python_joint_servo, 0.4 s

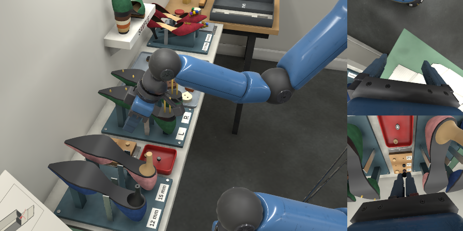R joints -4 32 84 -8 -92 17, 697 -202 132, 41 -11 -90, 26 96 0, 10. L joints -4 18 96 0 -114 4, 529 184 52, 0 0 -100, 0 100 0, 94. Torso joints 622. Camera 690 477 761, -12 -74 -66, -99 15 1
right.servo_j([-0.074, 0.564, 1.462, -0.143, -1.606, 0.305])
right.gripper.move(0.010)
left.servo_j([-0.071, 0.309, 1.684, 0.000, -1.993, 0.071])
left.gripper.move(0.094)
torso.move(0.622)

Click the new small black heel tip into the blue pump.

right.servo_j([-0.212, 0.616, 1.530, -0.223, -1.757, 0.457])
right.gripper.move(0.000)
